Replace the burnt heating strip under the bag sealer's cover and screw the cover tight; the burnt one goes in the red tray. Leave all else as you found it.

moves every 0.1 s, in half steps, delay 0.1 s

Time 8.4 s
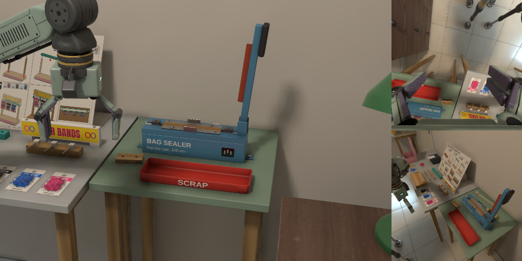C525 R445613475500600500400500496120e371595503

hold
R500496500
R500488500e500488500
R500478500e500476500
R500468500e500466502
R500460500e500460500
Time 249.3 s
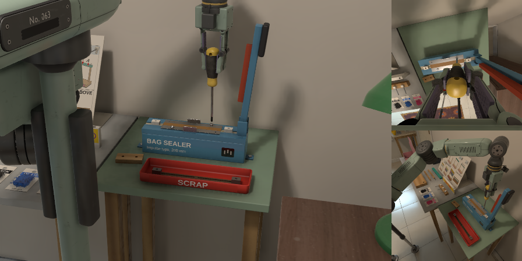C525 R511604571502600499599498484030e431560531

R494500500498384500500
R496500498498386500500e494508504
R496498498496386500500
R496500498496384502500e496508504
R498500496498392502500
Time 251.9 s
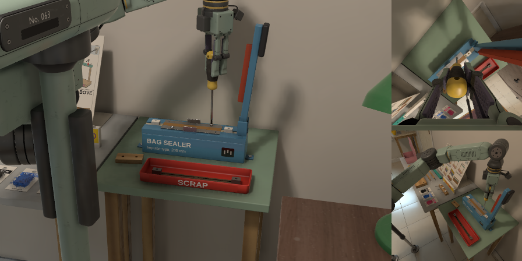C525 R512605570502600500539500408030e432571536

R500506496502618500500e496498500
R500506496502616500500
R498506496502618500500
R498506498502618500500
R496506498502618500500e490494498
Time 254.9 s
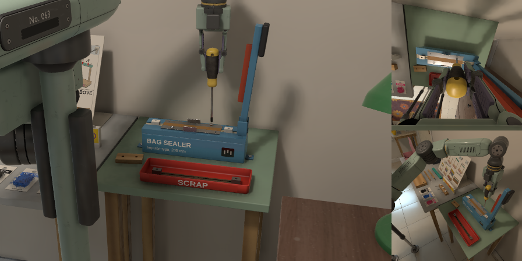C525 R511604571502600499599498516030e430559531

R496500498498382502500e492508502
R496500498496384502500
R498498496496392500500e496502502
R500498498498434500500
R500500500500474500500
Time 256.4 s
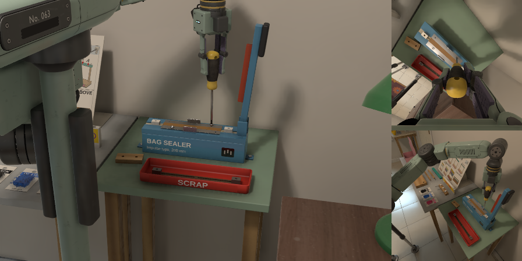C525 R511606571502600499594498534030e431566534

R504504500502618498500
R504504500502614498500
R504504498502618500500e506524508
R504504498502618500500
R502504498502616500500
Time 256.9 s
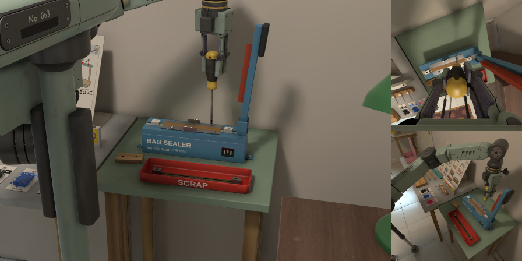C525 R512606571502600500574499433030e432570535

R502504496502618498500
R502504496502618500500e494500498
R502504496502616500500
R500504496502618500500
R498504496502616500500
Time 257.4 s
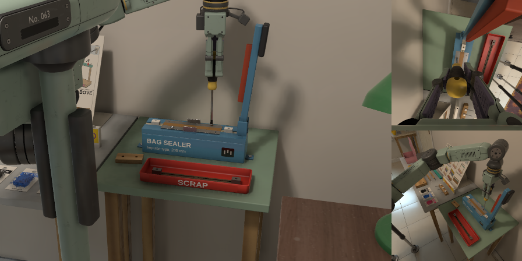C525 R512606570502600500474501403030e432572536

R496504496502616498500e488500500
R496504498502618498500e486486496
R496504498502618500500
R498504498502616500500
R496504500502618500500e496506502
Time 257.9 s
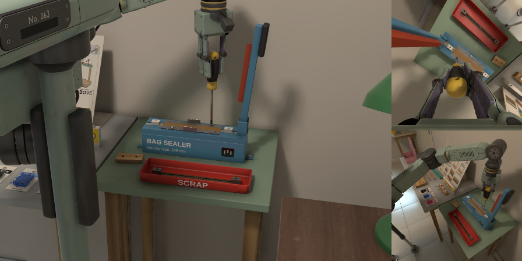C525 R511606569503600500403503477030e430572536

R496504500502608500500e494494498
R498496500500568500500
R500488500500518500500
R502486500498456500500
R504490498498408500500
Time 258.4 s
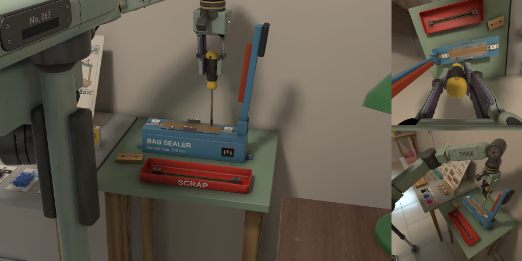C525 R511604569503600500405503532030e430570535

R504498500498390500500
R504500502498384500500
R504500502498386500500
R504500502496386500500
R502498504498386500500
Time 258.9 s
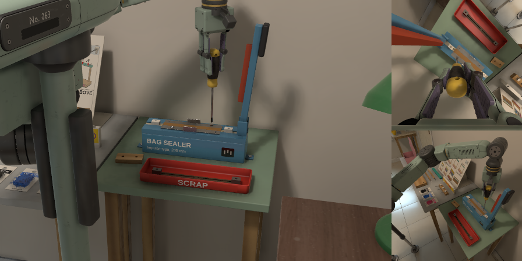C525 R512604569502600500424502435030e431565533

R502498504498384500500
R500500504498384500500
R500500504498386500500
R498500506496382500500
R500498504496384500500
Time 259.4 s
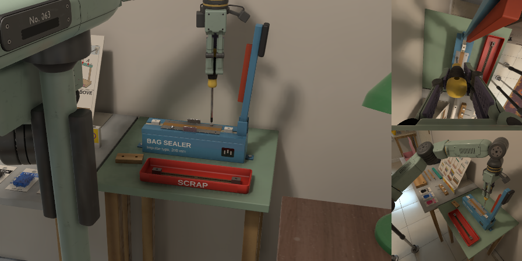C525 R512604570502600500522500402030e431560531

R498498504498386500500e502504502
R496500504498386502500
R496502504498384500500e498498500
R496498500498386500500e498504504
R494498500498386500500
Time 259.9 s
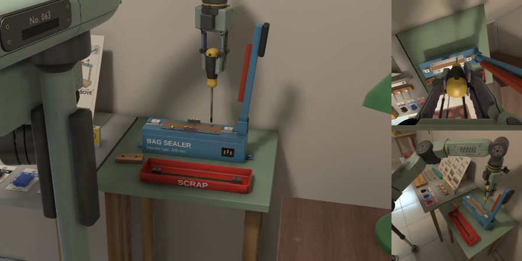C525 R511604571502600500596498473030e431560531

R494500500496384500500e496494498
R496500498496384500500e496502502
R496500498498384502500e496508504
R496500498498384502500
R498500496496392500500e492504500
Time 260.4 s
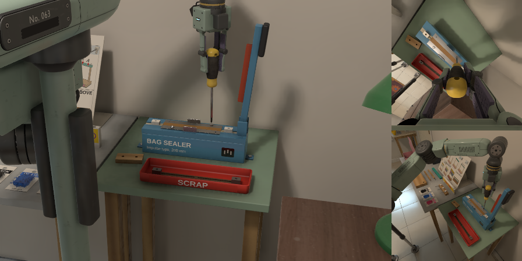C525 R510604571502600499568499573030e430559531

R500498496498436500500e496512504
R500500500500476500500
R500500500
hold
R500500500500500500500
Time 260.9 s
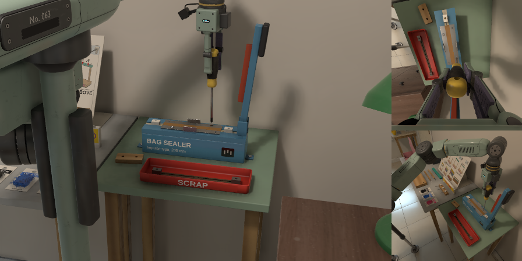C525 R510604571502600499534500594030e429561532

R500510500
R500518500500508500500
R502514502500548500500
R502504504502590500500
R504504504502610500500
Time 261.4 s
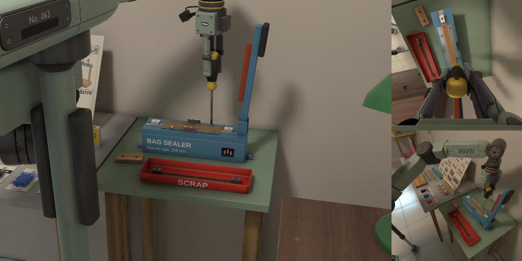C525 R510606571502600499556500583030e429563533

R504504502502616500500
R504504502502618498500
R504506500502614498500
R504506500502618500500
R506504500502620500500
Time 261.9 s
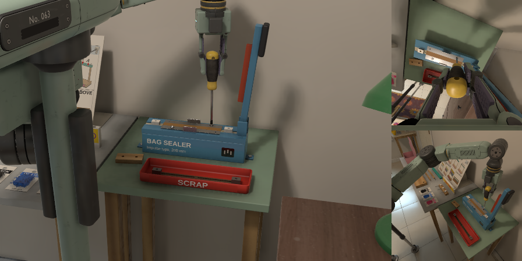C525 R511606571502600500600498491030e431568535

R504504498502616500500
R504504498502618500500
R502504496502616500500
R502504496502618500500
R500504496502618500500e496502500
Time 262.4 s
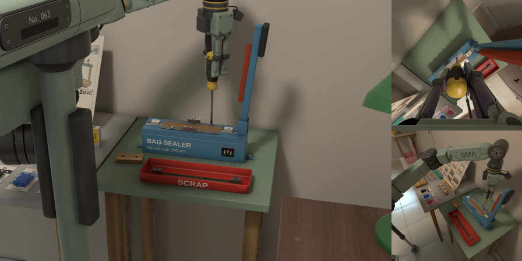C525 R512606571502600500539499408030e432571536

R500504496502618500500
R500506496502618500500
R498506496502618500500
R498506496502616500500e494496500
R496506498502616500500e492488498
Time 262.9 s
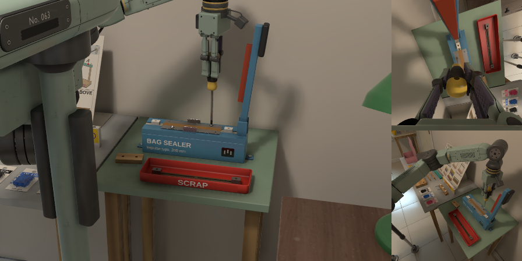C525 R512606569502600500437502423030e431572536

R496506498502616500500
R496506500502616500500
R496506500502616500500e494500500
R496504502502610500500e490492496
R498496500502570500500
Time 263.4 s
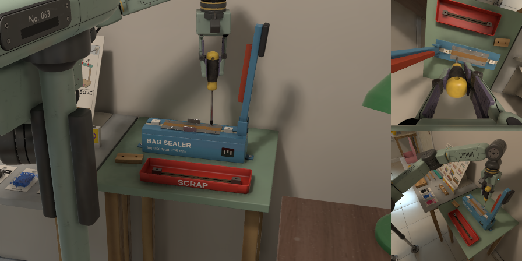C525 R511606569503600500402503519030e429571536

R500488500500518500500
R502486500498458500500
R504492500498410500500
R504498500498388500500
R504500500498386500500
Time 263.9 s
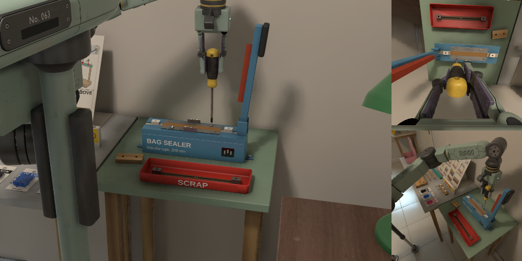C525 R511604569503600500400503495030e430568534

R504498502498384500500
R504500502496382500500e506490496
R504500504496384500500
R502500504498384500500
R500498504498386500500
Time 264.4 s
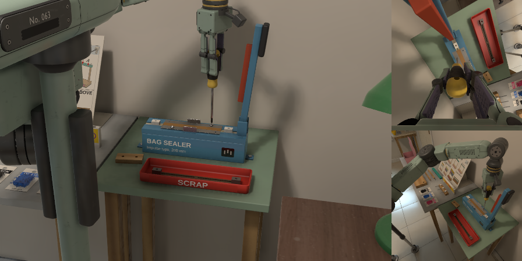C525 R512604570502600500458501409030e431564533

R498500504498382500500
R500500504498386500500
R498500504498386500500
R498498504496384500500e502494498
R496498504496386500500e500504502
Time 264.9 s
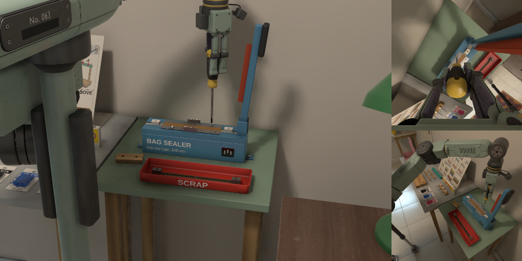C525 R512604571502600500561499420030e431560531

R496500504496384500500
R496500502498382502500e496502500
R496498500498384502500
R496500498498386500500e494496498
R494500498498384500500e492498500
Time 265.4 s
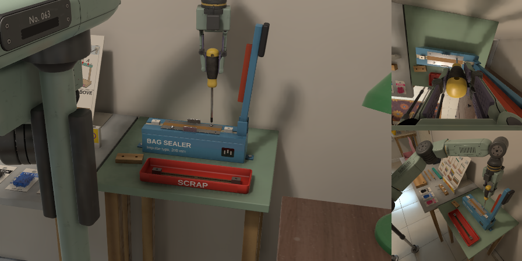C525 R511604571502600499599498517030e430559531

R494500498496386500500e492508504
R498500498496386500500
R498500496496394500500e496496498
R498498496498434502500
Re500506502
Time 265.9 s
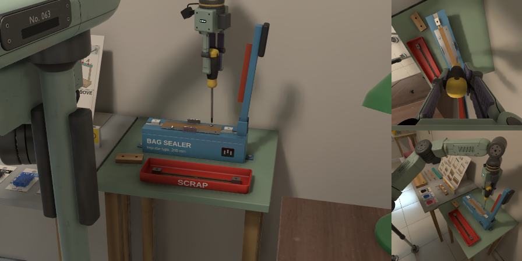C525 R510604570503600499538500592030e429559531

R500500500500496500500
hold
hold
R502500500
R502502502
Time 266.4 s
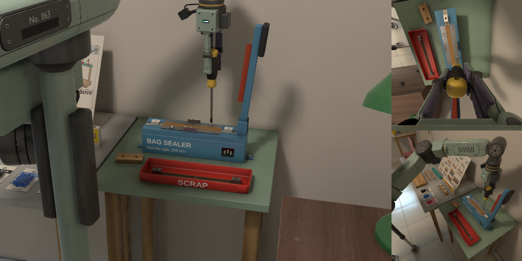C525 R510604570503600499534500594030e429560531

R500510502
R500516500500506500500
R502512502502544500500
R502504504502584500500
R502504504502602500500
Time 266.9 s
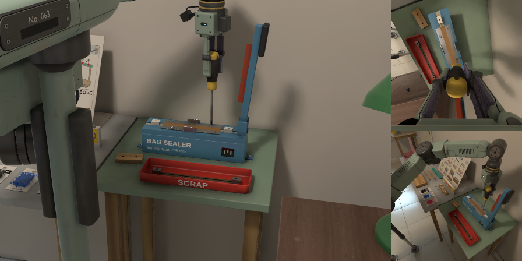C525 R510606571502600499561500579030e430562532

R502504502502608498500
R504504502504608498500
R504504502502608500500
R506504500502606500500
R504504500502608498500
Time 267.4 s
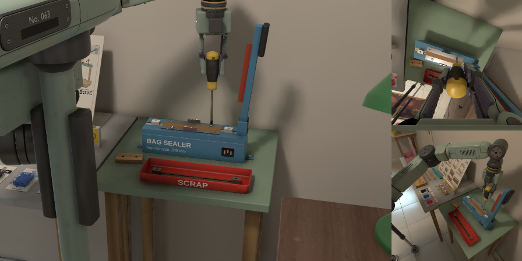C525 R511606571502600499600498492030e431567534

R504504500502608498500
R504504498502606500500
R504504496502606500500
R502504496502606498500
R502504496502608498500
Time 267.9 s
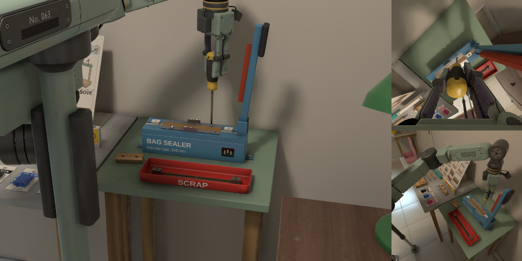C525 R512606571502600500548499412030e432570535

R502504496502608500500
R502504496502608500500e496500500
R500504496502606500500
R498504496502606498500
R498504498502606500500
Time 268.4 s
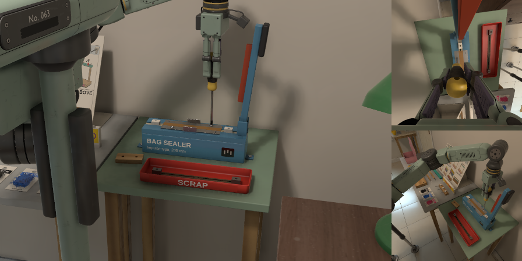C525 R512606569502600501453502412030e431572536

R498504498502608500500e496506502
R498506498502602500500e492488496
R498506498500566500500
R500506500500526500500
hold
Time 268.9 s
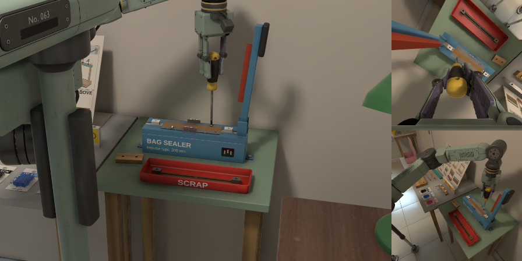C525 R511606569503600500408502460030e430571535

hold
R498506500500538500500
R498506500500572500500
R496506500502586500500
R496506500502580500500
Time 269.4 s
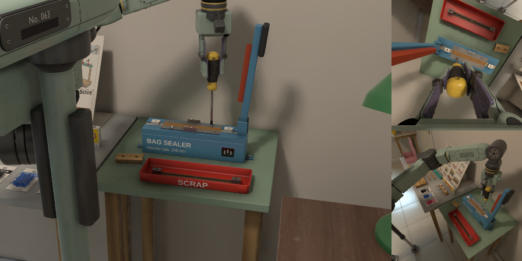C525 R511606569503600500400503499030e430572536

R498506500500554500500
R500506500500524500500
hold
hold
R500504500498500500500
R502504500498494500500
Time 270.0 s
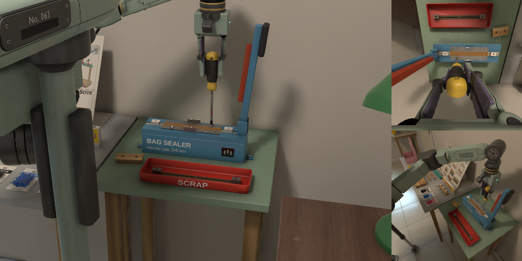C525 R511606569503600500402503519030e429573536

R502504500500494500500
R500504500500496500500
hold
hold
R500498500
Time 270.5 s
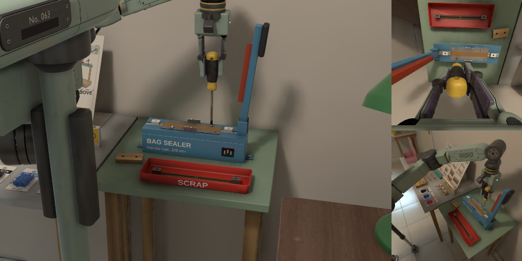C525 R511606569503600500401503516030e429573536

R500492500
R500478500500498500500
R498468502502494500500
R490472506506482500500
R478486511510464502500
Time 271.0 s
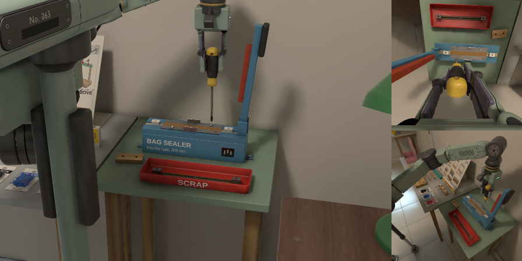C525 R510602569503600501401503513030e430570535

R463512519516444505500
R457536525522428505500
R459552531524416509500
R467560537524408513500
R485564544521408519500
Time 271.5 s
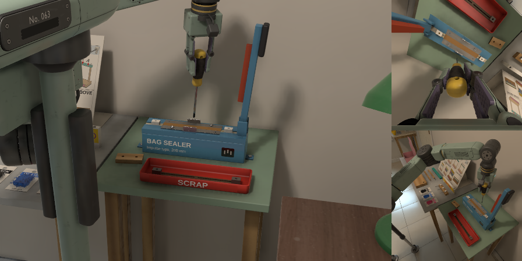C525 R500609576490598517412500452030e424567534

R496564550521406523500
R506556548517416521500
R511546540513430518500
R511534530510448514500
R509524518506466510500e564512490
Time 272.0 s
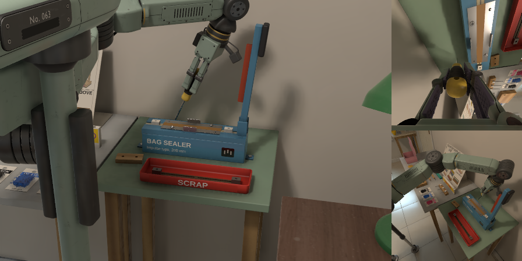C525 R500624588459591512470499405030e449574535

R504510508502484504500e534500493
Re510498498
R500498500500500500500
hold
R502500500
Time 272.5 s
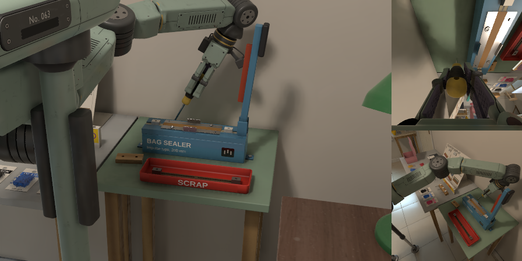C525 R501626589455589508481500402030e453574534

R500506500
R502512500
R510520498500500496500
R520528497498500492500
R534536493496500486500
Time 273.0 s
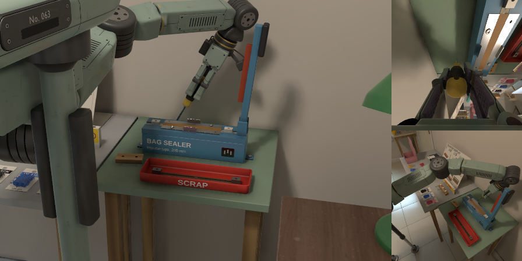C525 R503629589457590508481500402030e454576534

R548544490497500478500
R548554492495500474500
R546556491495500474500
R542558491495500474500
R538560491493500472500
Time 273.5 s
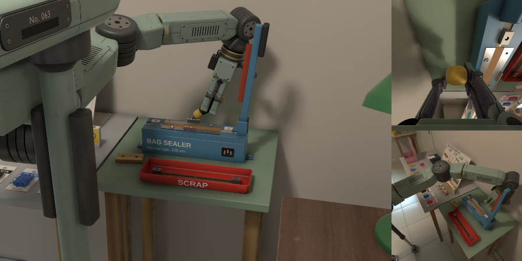C525 R514641587473596506481500402031e454583536

R530560495493500474500
R524560495495500476500
R518558497497500478500
R512548498497500480500
R508536498497500484500
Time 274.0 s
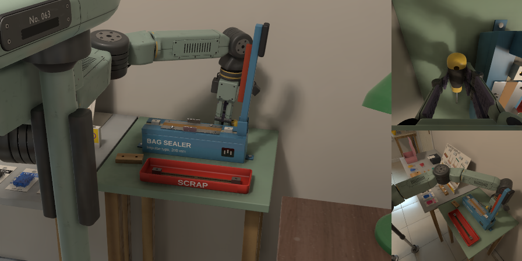C525 R521657585493600502481500402031e447592538

R506524498496500490500
hold
hold
hold
R500502500500500496500
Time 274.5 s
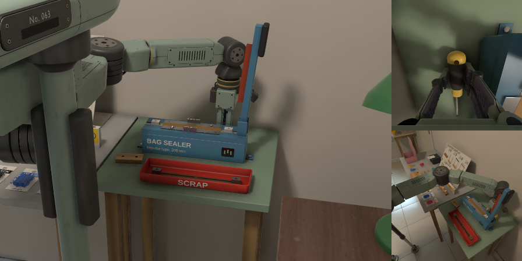C525 R522660585498600500481500402030e446594539

hold
hold
R500504500498498496511
hold
R500500500500500498500
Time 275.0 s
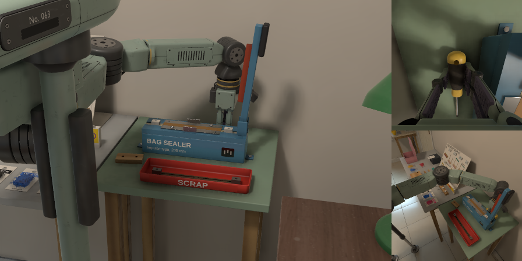C525 R522661585500600500481500402034e445594539

R500498500
hold
hold
hold
R500488500
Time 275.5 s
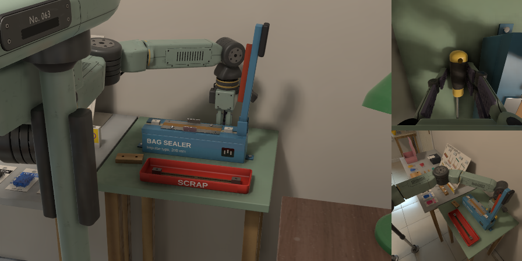C525 R522661585500600500481500402042e445594539

R500472500
R500450500
R500432500
R500418502
R500416500
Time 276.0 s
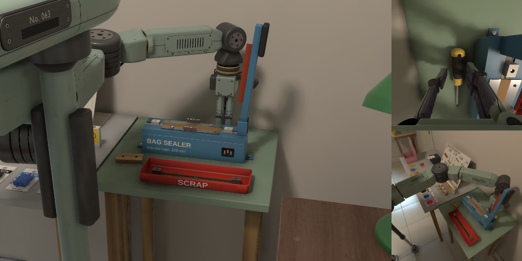C525 R522646585500600500481500402042e445587538

R500418500
R500426500
R500444500
R502466500
R500484500
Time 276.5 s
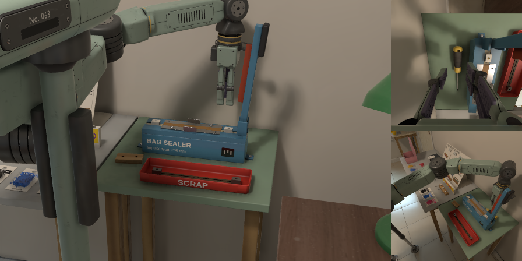C525 R522629585500600500481500402042e447579536

hold
hold
hold
hold
hold
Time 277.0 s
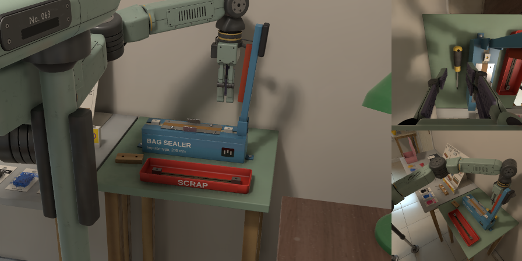C525 R522628585500600500481500402042e447578536

hold
hold
hold
hold
hold
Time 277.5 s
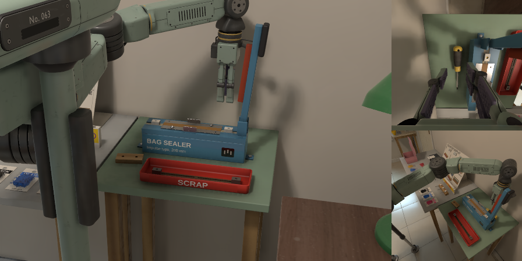C525 R522628585500600500481500402042e447578536

done
